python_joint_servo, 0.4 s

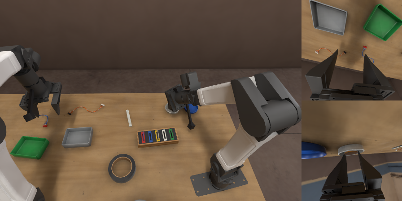R joints 7 -2 140 -4 78 -12, 415 -231 24, 67 29 -69, -40 92 0, 35. L joints 1 19 81 74 90 -3, 398 296 127, 11 -1 -99, 7 100 0, 75. Camera -82 -16 645, 66 -14 -74, -21 -98 0
right.servo_j([0.115, -0.034, 2.452, -0.068, 1.355, -0.209])
right.gripper.move(0.035)
left.servo_j([0.017, 0.323, 1.413, 1.298, 1.564, -0.054])
left.gripper.move(0.075)

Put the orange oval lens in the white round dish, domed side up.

right.servo_j([0.109, -0.021, 2.476, -0.106, 1.346, -0.216])
right.gripper.move(0.034)
